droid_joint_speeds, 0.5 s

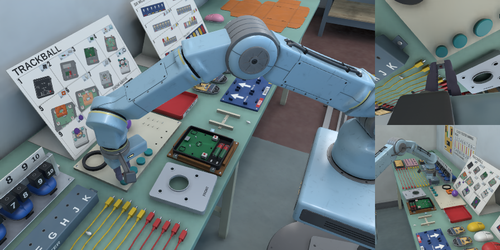R joints -33 57 -2 67 -16 65 35, 611 347 55, 0 0 -100, -37 -93 0, 13. Torso joints 499. Camera 218 753 680, 34 -68 -65, -90 -44 0

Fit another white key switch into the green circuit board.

[0.16, -0.36, -0.19, 0.82, 0.37, -0.53, 0.72, 0.89, 0.000]
